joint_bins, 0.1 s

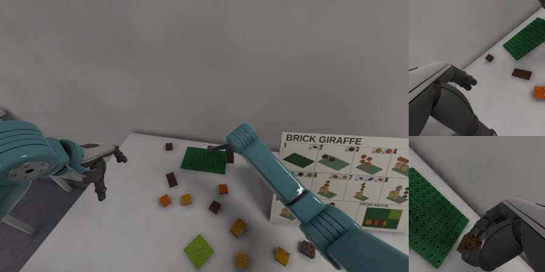R joints 47 7 -41 84 5 -84 44, 590 -83 69, -1 0 -100, 100 -9 -1, 26, tips 15 27 124, 20 67 125, 5 68 125. L joints 32 47 -15 144 44 -109 48, 394 256 204, -4 0 -100, -100 0 4, 96, tips 15 12 123, 21 -106 124, 4 -106 125. Torso joints 311. Base. Head 2 42. Camera 151 3 573, 74 3 -67, 4 -100 0

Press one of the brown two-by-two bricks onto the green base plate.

138 119 127 102 128 140 129 30 128 128 128 128 128 128 128 128 128 127 128 128 128 127 128 128 255 128 128 128 128 128 128 128 128 128 129 128 128 128 128 128
